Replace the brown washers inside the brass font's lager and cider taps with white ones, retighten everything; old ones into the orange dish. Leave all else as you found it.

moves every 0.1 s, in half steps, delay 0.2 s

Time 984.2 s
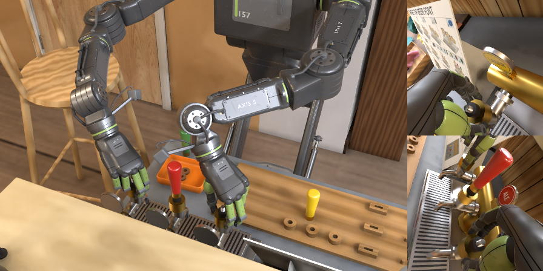C540 R459704453501600499565499424033t515523624i524572626m506571626r490541566l478540559e438650545 L509704430500600500435500576034t515477625i524429626m506429626r490460566l478461560e563647480

R502498504502546500500t502519495i498486497m500490496r500500497l500500497 L502498502500544500500t502472491i498513496m499513495r500500497e543492480
R502496502500566500500t502517495l501500497e475472525 L504498502500564502500t502470489i498515496m499515494l501499497
R502496502498570500500t503519495i498486497m499489497r500500497 L504496502500570502500t502470489i498515496r500500497
R502496502500568502500t503522493i498485496m499487496r500500497l501501498e494476504 L504498500500570500500r500500497l501500498
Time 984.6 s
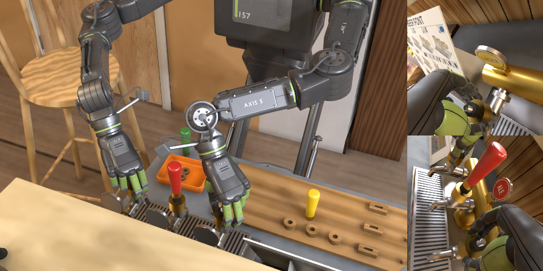C540 R459705453500600500546500411030t514525624i524571626m506570625r490541564l478540558e436649547 L509704430500600500453500588030t516475624i523430625m505430625r490460564l479460558e568646478

R502496502500570502500t504527491i498483495m499486495l500500498 L502498500500570500500i498516496l500500498
R502498502500576500500t503524493i498484496m500487496r500500497l500500498 L502496500500576502500r500500497l500500498
R500498502500582500500t503526491i498483495m500486495l500500498 L502498500500582502500e565494491
R500496500500584500500t503525492i498484496m500487496r500501497l500501498 L502498500500584502500r500499497l500499498
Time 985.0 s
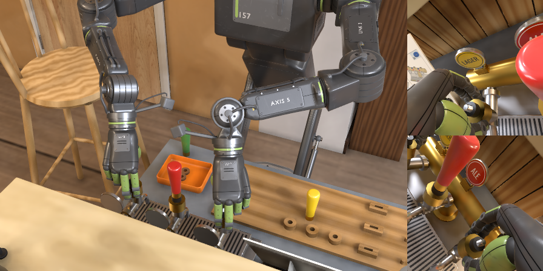C540 R459704453500600500496500400029t515526624i524571626m505569625r490541561l479540555e433643549 L509704430501600500504500600029t516474624i523430625m505430625r490460561l479460555e583645474

R502496500500584500500i498485496m500488496l500501498 L502496502500584502500e550496499
R500496500500582502500t502520494i498488497m500491497r499501498l500501498 L502498502500582500500
R500496502500578502500i498488497r499501498 L500498500500578502500t500471490r500499498l500499498
R500496502500574500500t503525492i498487496m500489496l500501499 L500496500500572502500
